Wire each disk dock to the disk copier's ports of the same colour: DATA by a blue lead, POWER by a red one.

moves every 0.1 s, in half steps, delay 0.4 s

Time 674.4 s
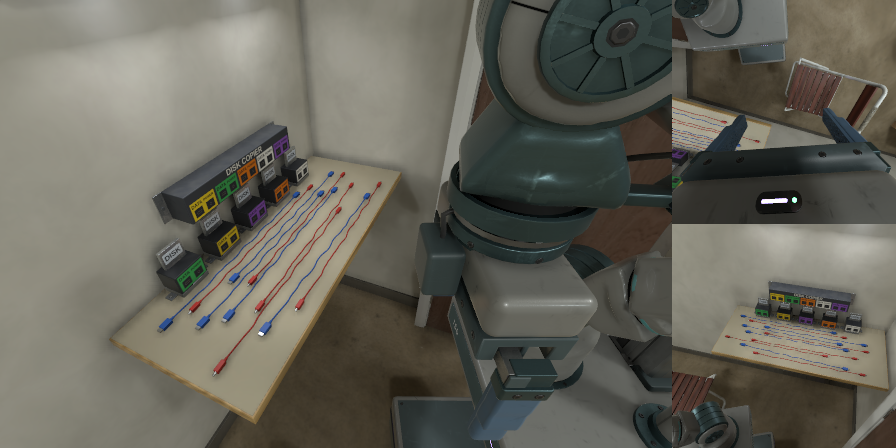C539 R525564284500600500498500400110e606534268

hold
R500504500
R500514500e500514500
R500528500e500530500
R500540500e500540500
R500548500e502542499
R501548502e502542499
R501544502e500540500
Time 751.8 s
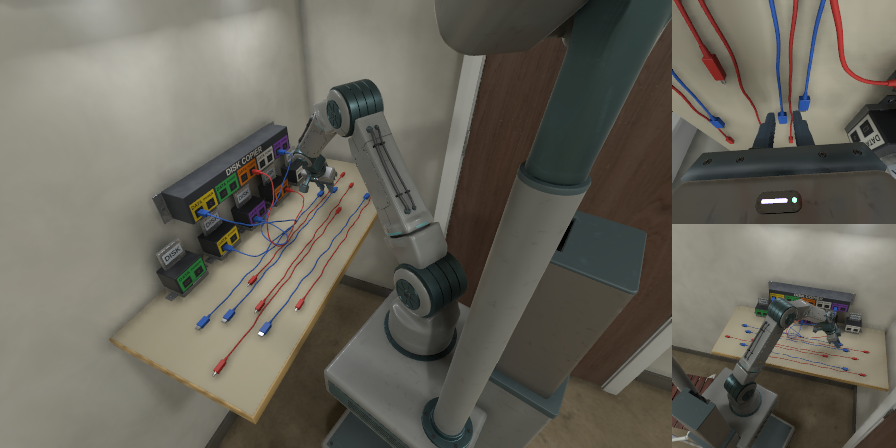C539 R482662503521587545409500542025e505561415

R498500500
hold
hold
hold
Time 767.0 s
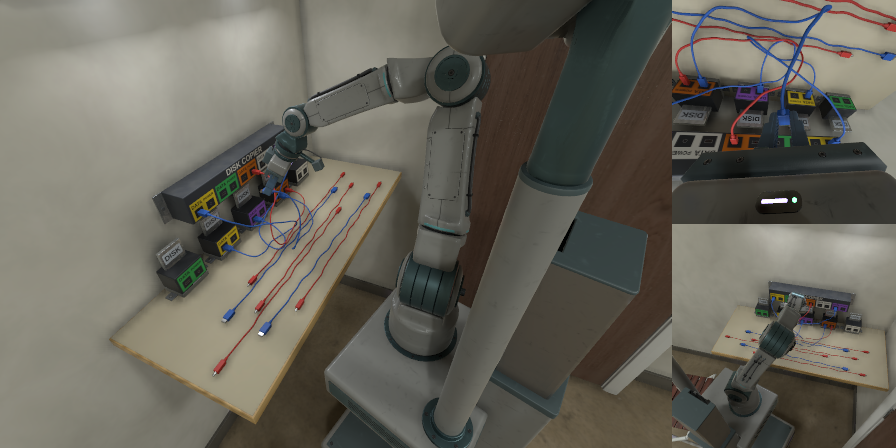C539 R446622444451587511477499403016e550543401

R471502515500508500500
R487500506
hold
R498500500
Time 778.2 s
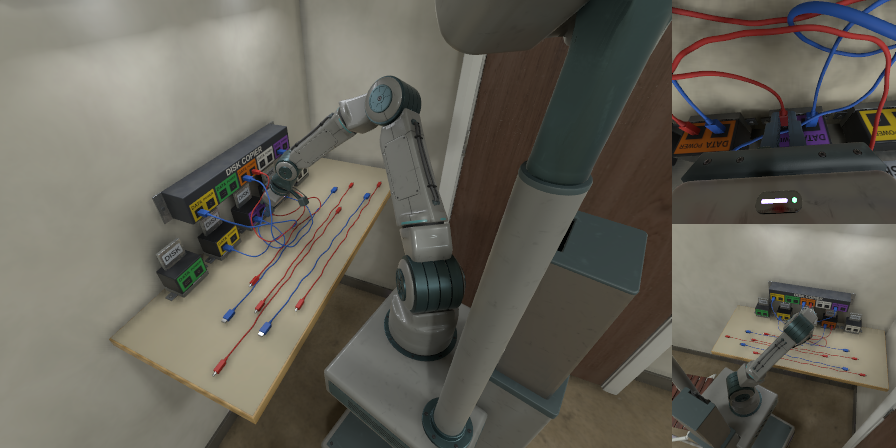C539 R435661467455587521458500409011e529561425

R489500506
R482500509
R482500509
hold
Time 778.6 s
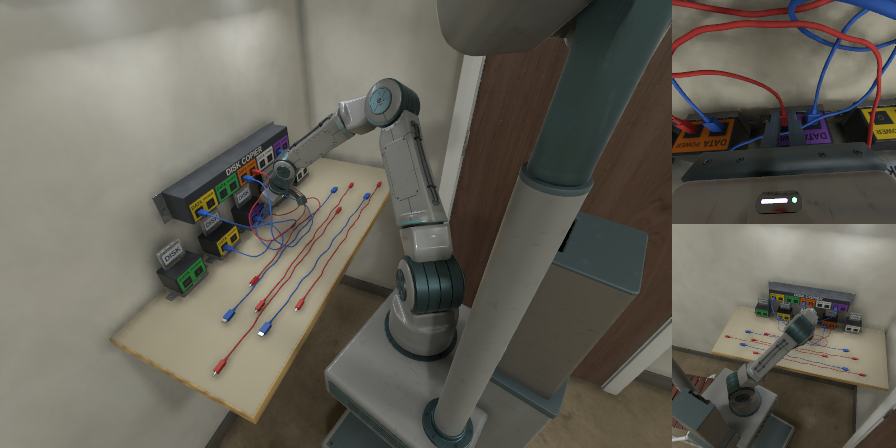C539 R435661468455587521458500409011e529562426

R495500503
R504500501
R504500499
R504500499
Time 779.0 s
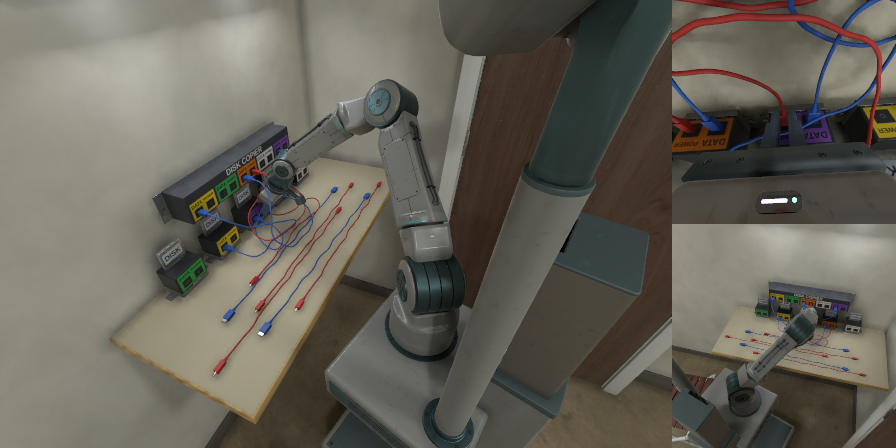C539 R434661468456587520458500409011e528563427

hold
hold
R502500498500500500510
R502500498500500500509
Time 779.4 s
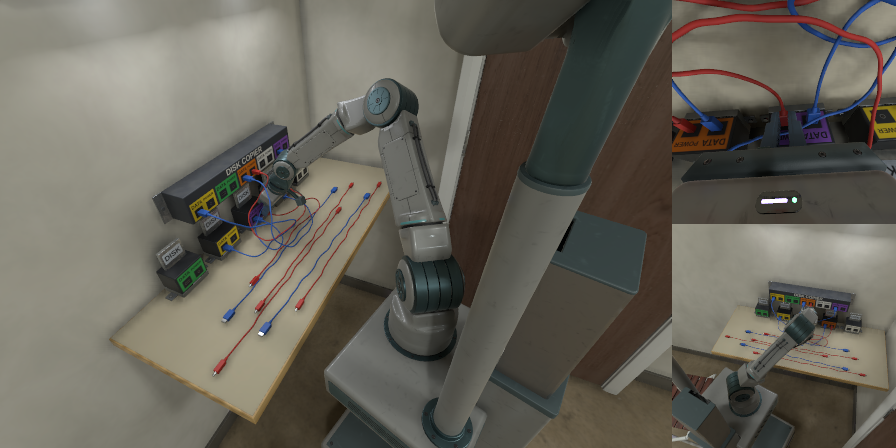C539 R434661468454586521458500409011e528562426

hold
hold
R505494497
R511484494500498500500
R527470486500490500500
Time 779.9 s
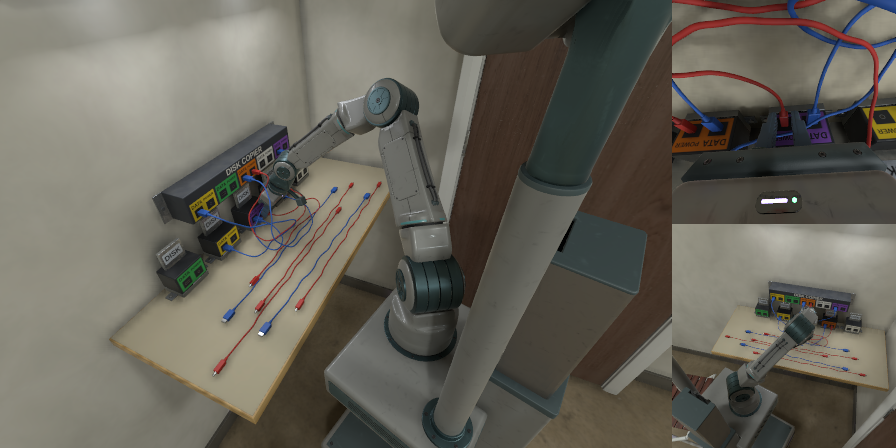C539 R434661468454586521458500409020e528562426

R545456477500482500500
R557448467500472500500
R562446460500466500500
R564448459500464500500e608508499
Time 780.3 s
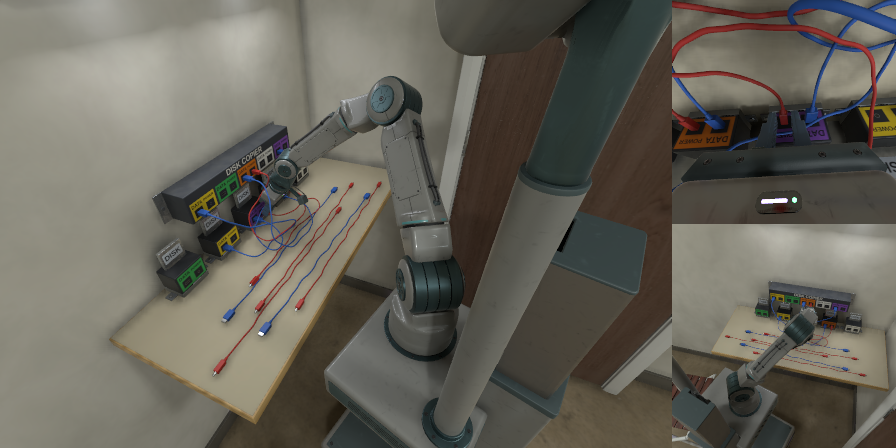C539 R437658466454586520461500408020e533560425

R563448454500462500500
R562452450500462500500
R557458441500462500500
R547468429498462500500
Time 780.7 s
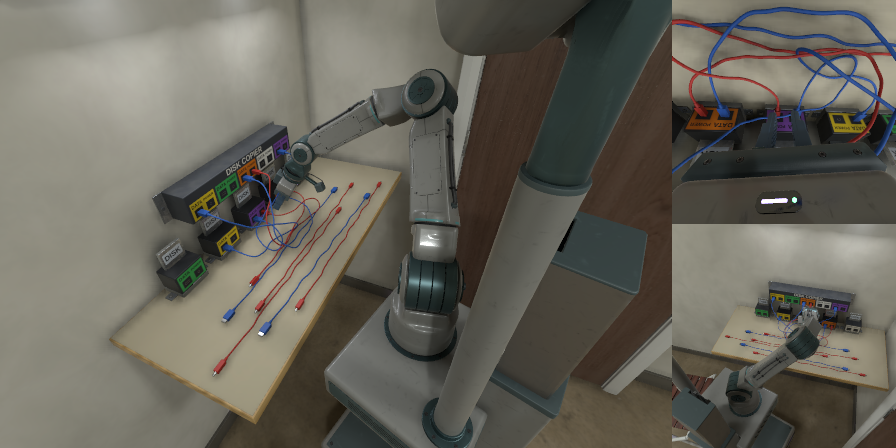C539 R450647458451587509483501401020e554559423

R532480420498462500500
R517494414498462500500
R504504407498462500500
R494512406500462500500e502522523
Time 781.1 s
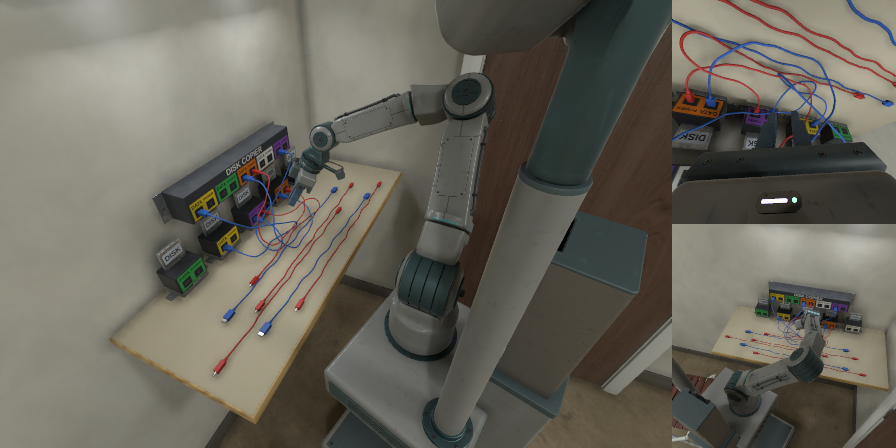C539 R463637445450587495512501401020e572561420

R486518406500462500500e487522528
R482522409498462500500
R479526413498462500500
R472534418500462500500
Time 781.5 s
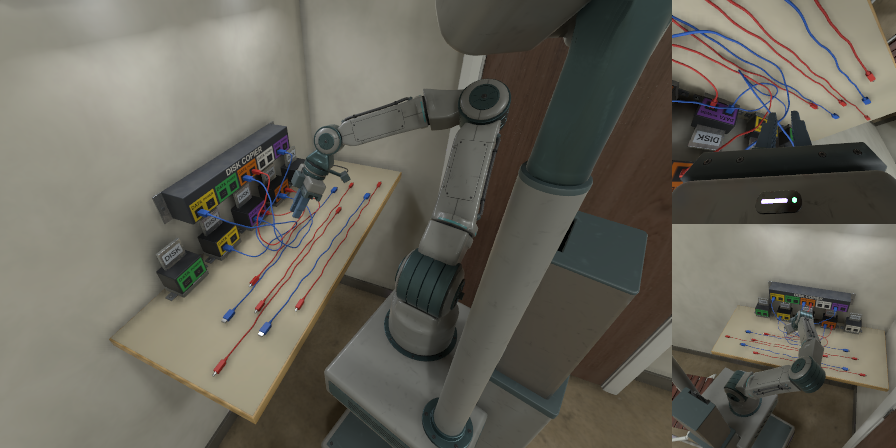C539 R465638426454587481539501408020e576565422

R466542427500464500500
R458550442500464500500
R450556459500462500500
R441558477500464500500
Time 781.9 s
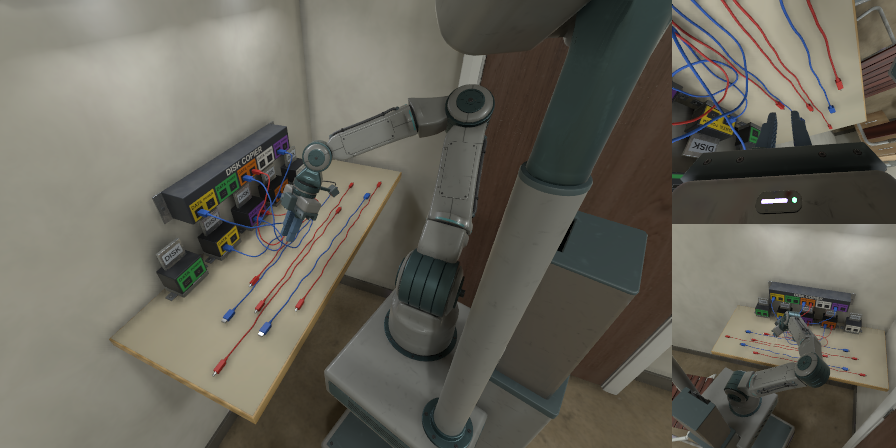C539 R460644406461587468564500423020e568569429

R436554497500466500500
R435544511500470500500
R440532518500480500500e431556524
R456520517500490500500
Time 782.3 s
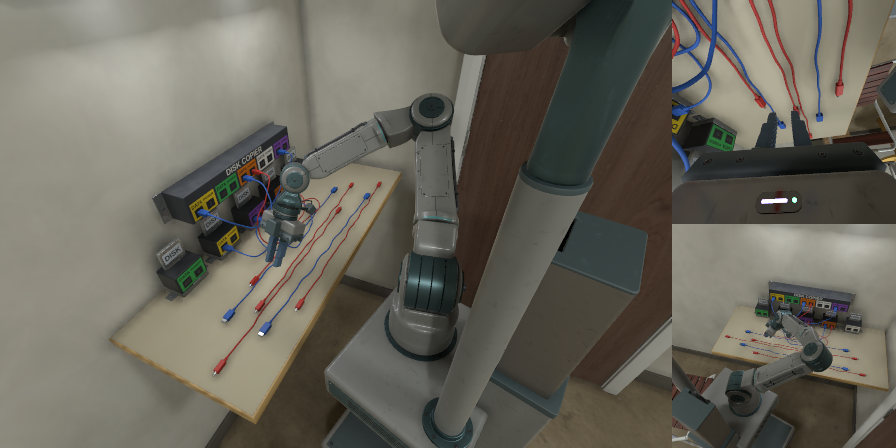C539 R449656397472587459583500444020e548578440

R478508510
hold
hold
hold
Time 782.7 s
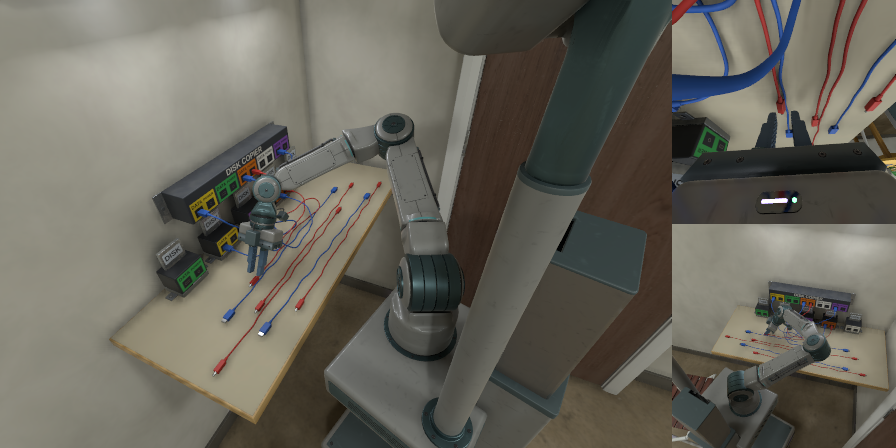C539 R437663400480587454591499459020e532590445

hold
R502508490500502500503
R505518481
R503522482
R499520492
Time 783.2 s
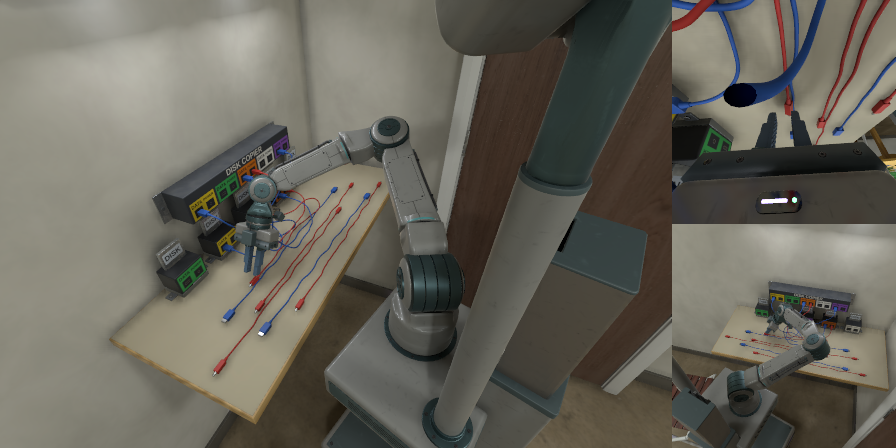C539 R436663400479587454591500459020e532590445

R496512499
R491504505500502500500
R486500508
R484500509
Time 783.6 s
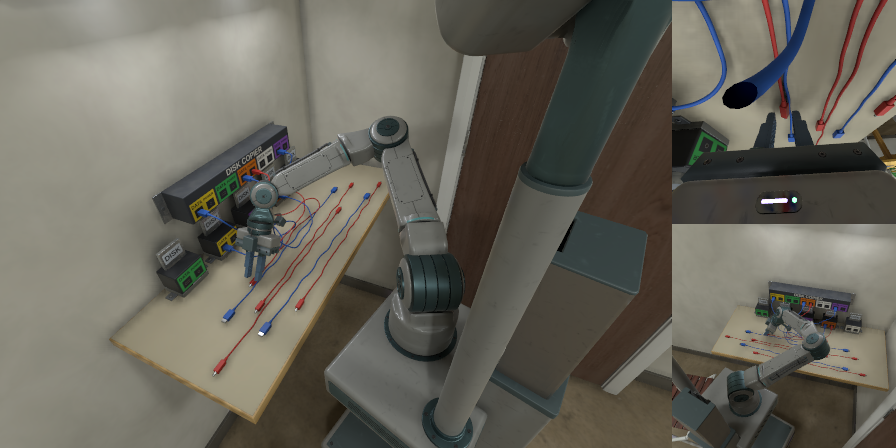C539 R436667397479587455591500458023e531590445

R482500509
R484500507
R491506505
R500512502
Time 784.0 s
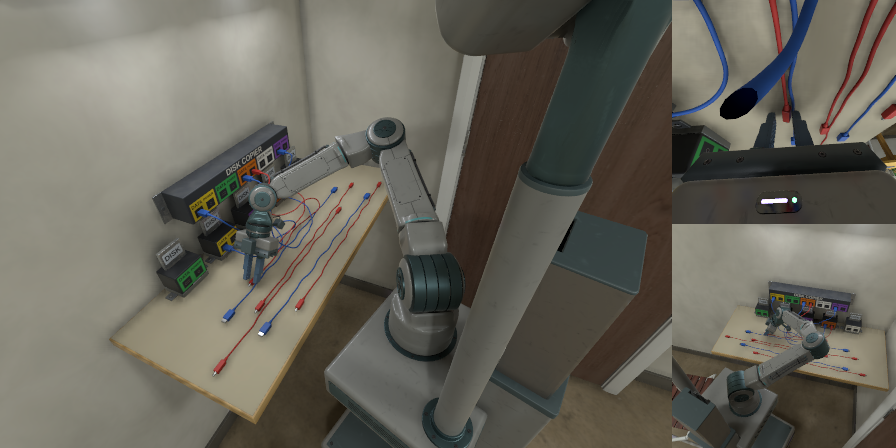C539 R434668398479587455590500457023e529591445

hold
R502504500
hold
hold
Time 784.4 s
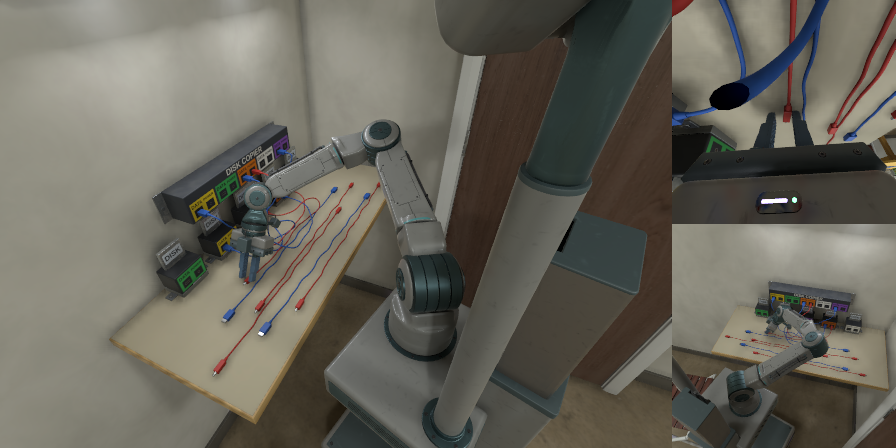C539 R432669399479587455590500457023e527593445

R502504500500500500477
hold
hold
hold
hold
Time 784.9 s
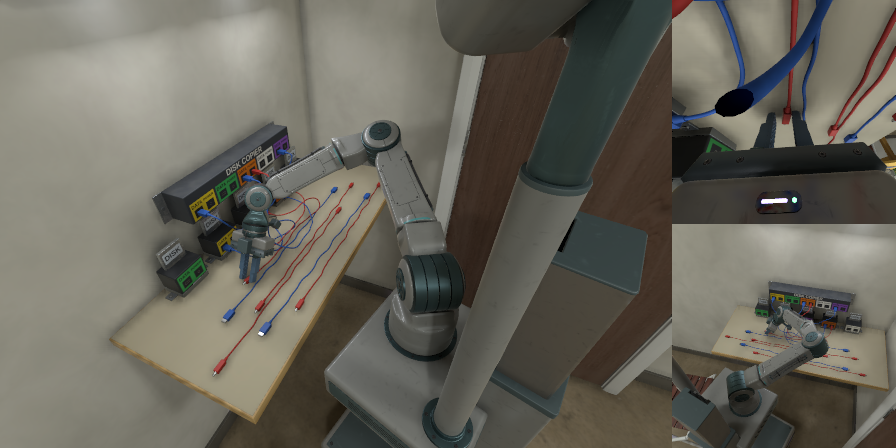C539 R432669399479586454590500457012e527593446

hold
R500492500
R504476499502504500500
R517444497502514500500
R529418495500522500500e556440480
R543408498498528500500
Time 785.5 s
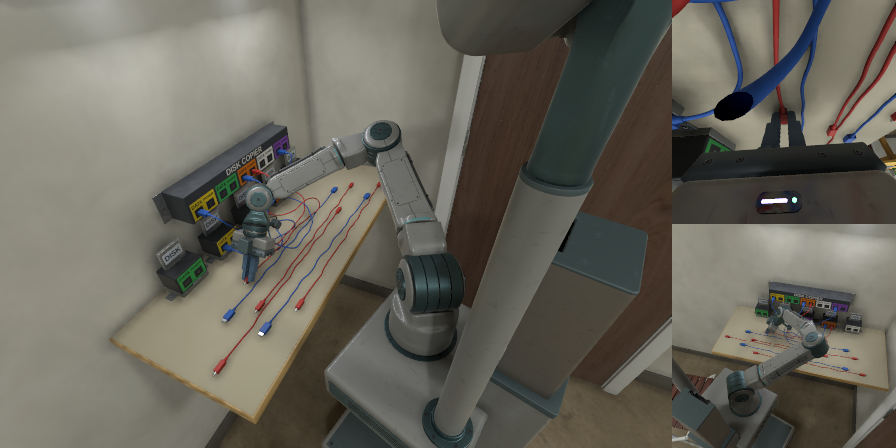C539 R432669399479586455590500457010e527592445

R552410505498532500500
R557414520500532500500
R556420538500532500500
R552434562498534500500
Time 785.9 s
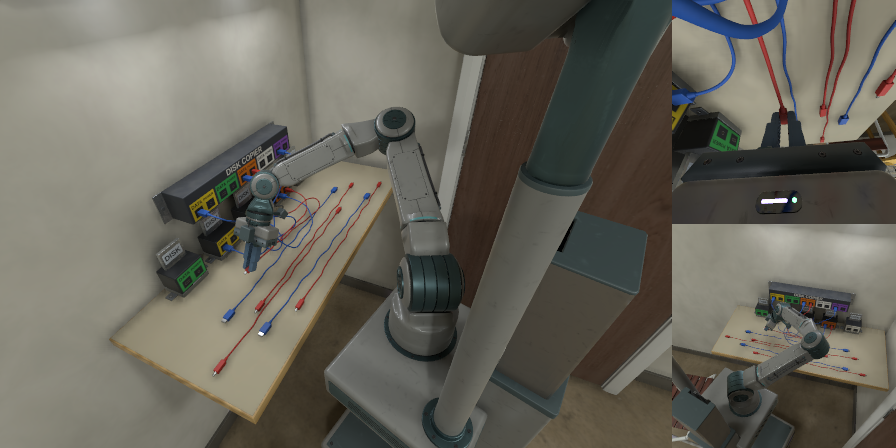C539 R438653399472587459583500444010e539580441

R549448580498534500500e581484468
R542462593500534500500e565494475
R535470600500532500500
R530478603500532500500
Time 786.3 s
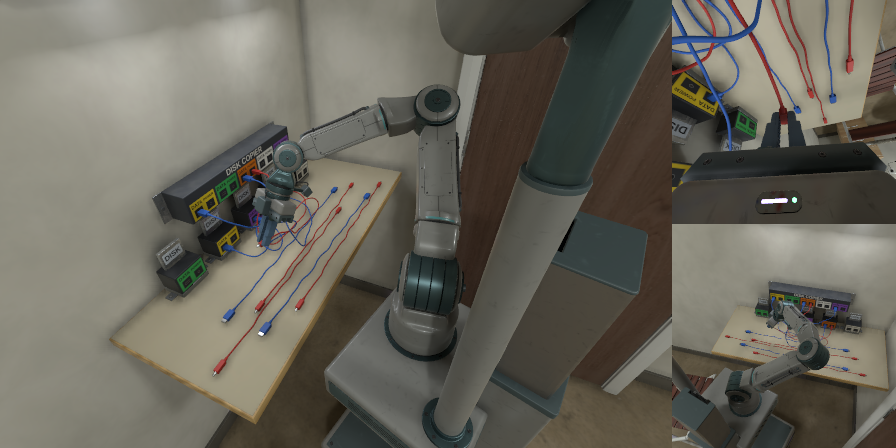C539 R450636407462587468565500424010e559567430

R530482607500534500500
R532484607500534500500
R532486607502534500500
R532486607502534500500
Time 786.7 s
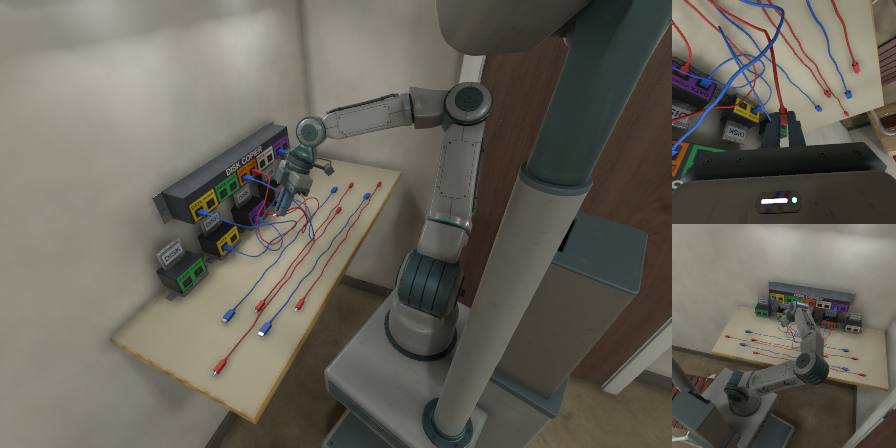C539 R458629428455586477545500410010e571566426

R530486607500534500500
R529486609500534500500e497502504
R527488608500532498500e493504507
R524488608500534498500e484504511
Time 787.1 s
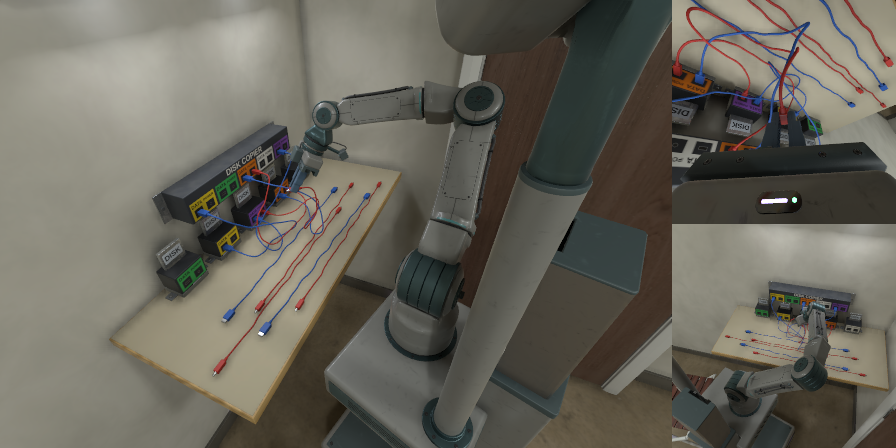C539 R465625452450586490520500402010e575565423

R517490609502534500500e477504514
R503494610502534500500
R487496607500534500500
R462500597500534500500
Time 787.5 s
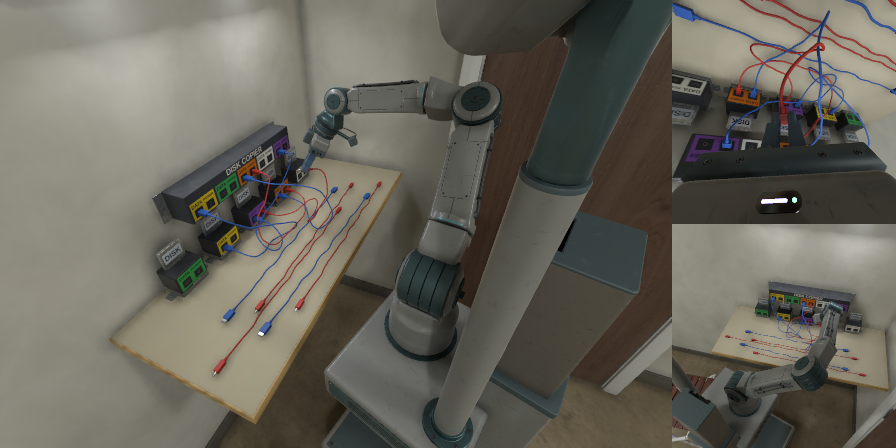C539 R471622476450587502495499400010e573566424

R445504584502532500500
R440504563502524500500
R446504539502514500500e443520524
R468502519
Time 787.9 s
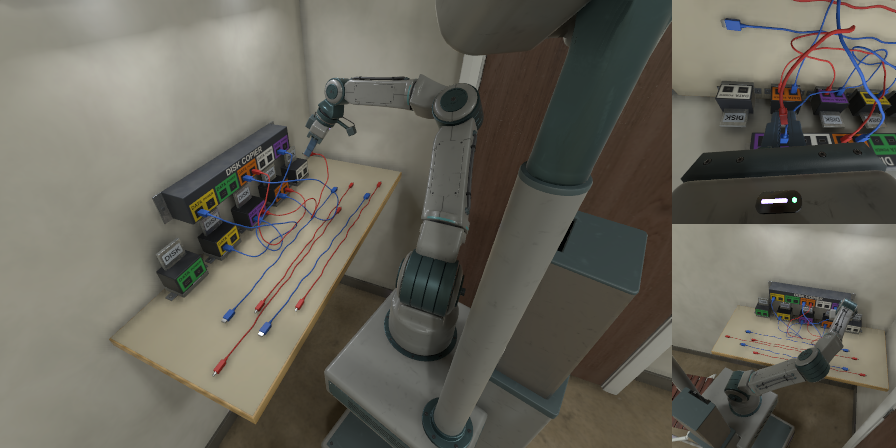C539 R469621499452587514470499405010e562568431

R485500505
hold
R498500500500500500500
R498500500
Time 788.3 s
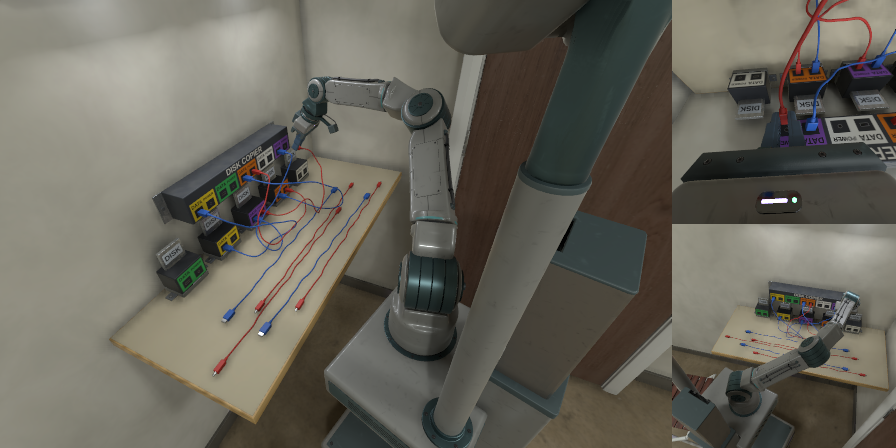C539 R458622509454586521458500409010e550572436

hold
hold
hold
R494500501
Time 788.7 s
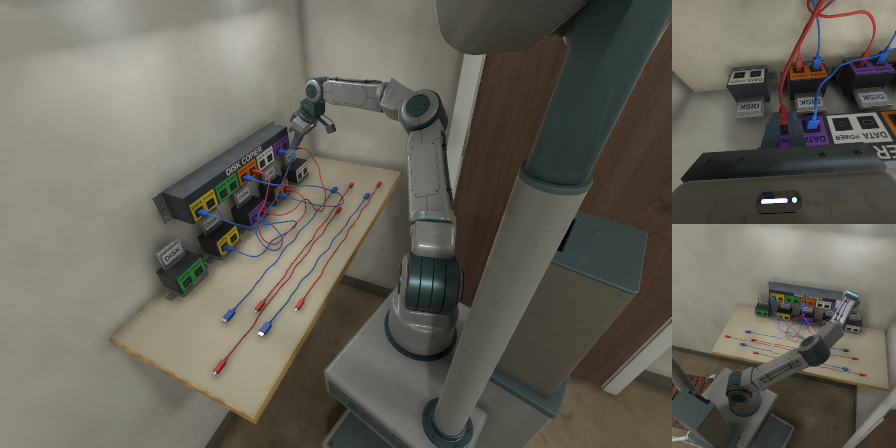C539 R458622509454586521458500409010e549572436

R487502502
R485502503
R487500506
R482500509
R478502510
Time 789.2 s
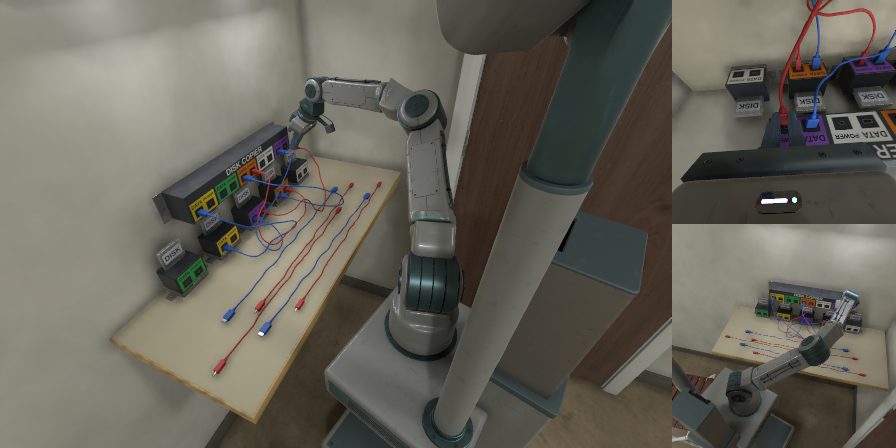C539 R456622509454586521458500409010e548573436

R480500509
R480500509
R480500509
hold
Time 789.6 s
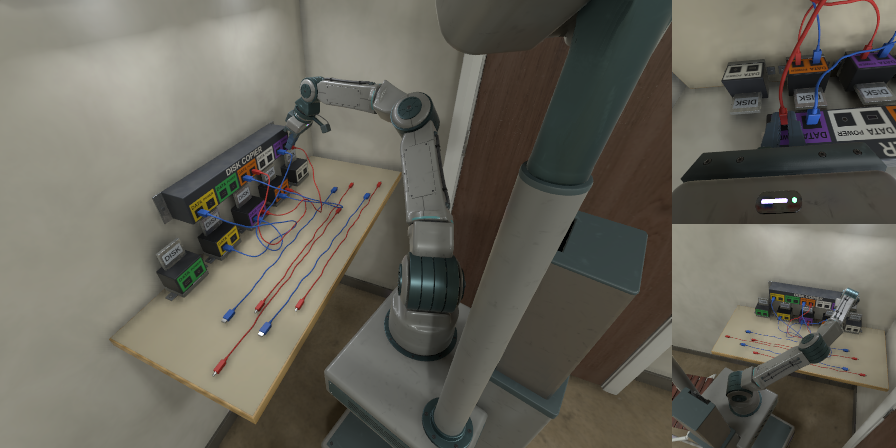C539 R453622511454587521458500409010e543574437

R495500503
R502500498
R505500497
hold
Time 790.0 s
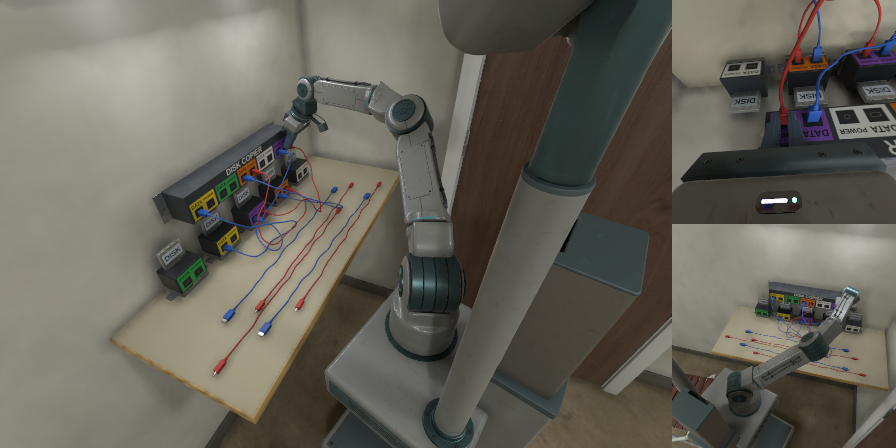C539 R452622511455587520458500409010e541575438

R503500496
hold
R503500496498500500510
hold
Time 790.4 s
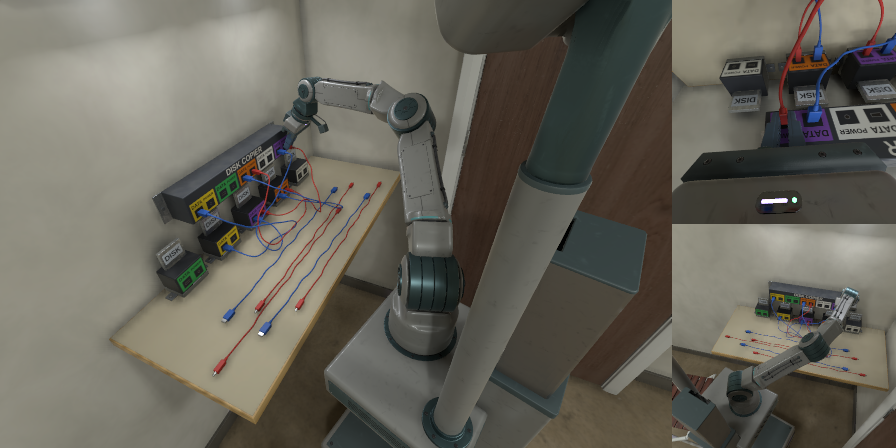C539 R452622511454586522458500409010e543574437

hold
R502498500
R502498500
R507492497
R516486493502504500500
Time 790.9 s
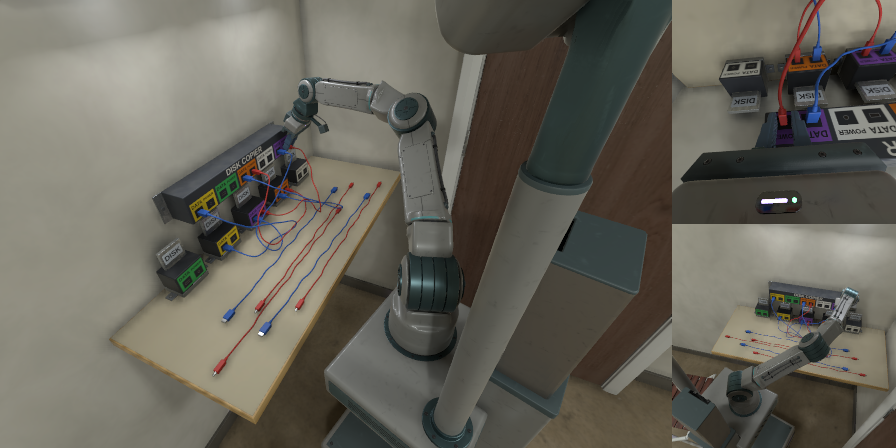C539 R452622511454586521458500409020e543574437

R533482488502514500500
R546484482500524500500
R554492481498530500500
R558502482498534500500e530452455
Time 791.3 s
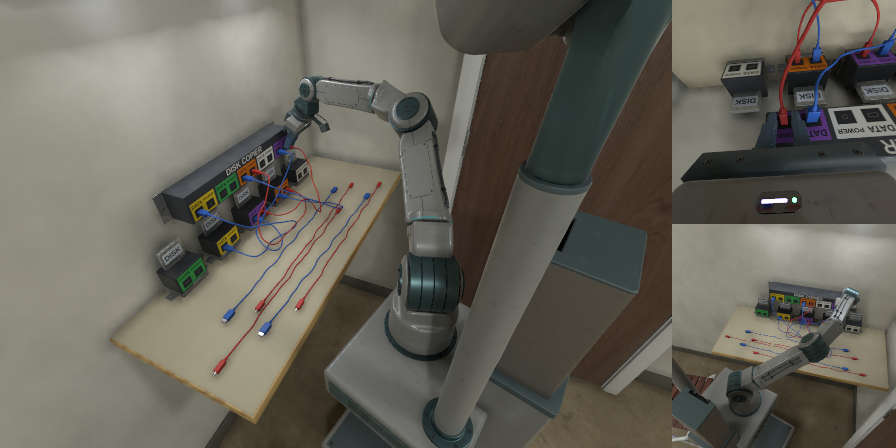C539 R454621510454586522457500410020e545573436

R558510482500538500500e525454452
R558516484500538500503
R557520488498536498500
R556522492498536498500
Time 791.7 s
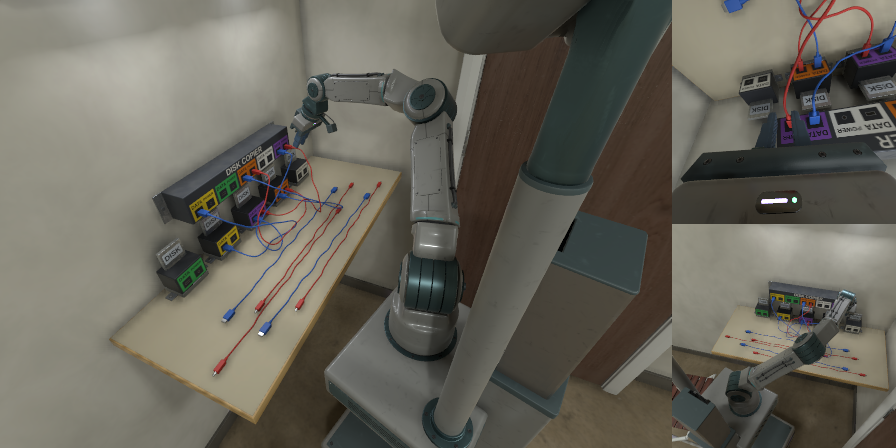C539 R465619506460586531438500421020e552562427

R556526496500536500500
R553530497500536500500
R553534501500536500500
R548538504500538500500
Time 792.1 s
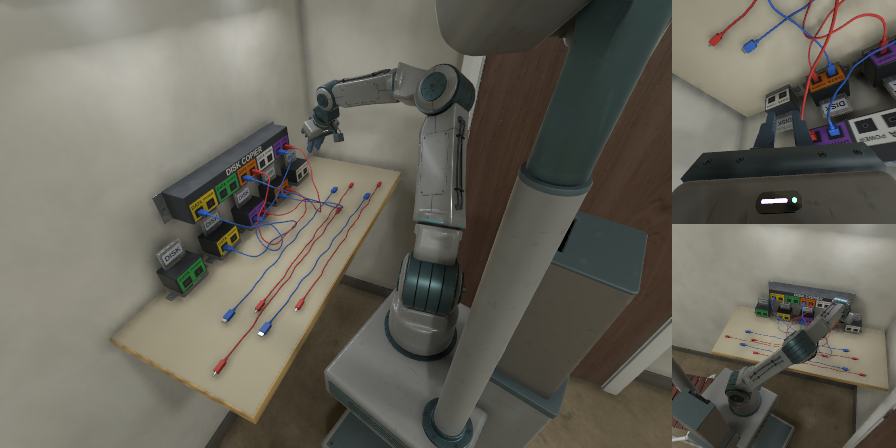C539 R478623504471586541419500442023e554553417

R546542506498538500500
R539546507498536498500
R533552506500536498500e472504509
R526556503500536500500
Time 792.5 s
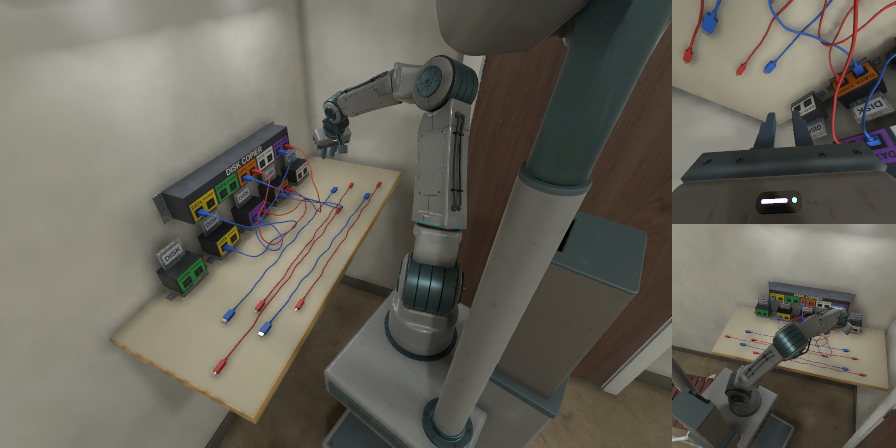C539 R489631504483586548406500467023e550549411

R520558503500538500500
R513558504500538500500
R505558505500538500500
R499558506500536500500
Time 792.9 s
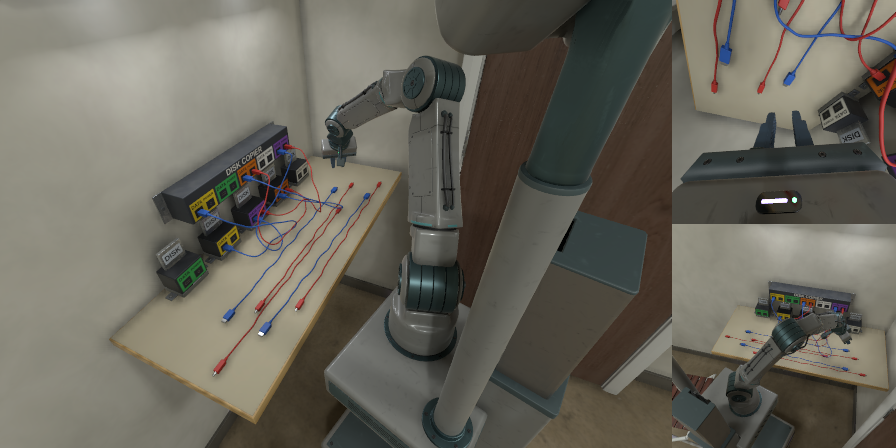C539 R497642505497586550400500494023e544549413

R486554510500536500500
R476546512500534500503
R465534516500526500500e463542536
R462522518500516500500
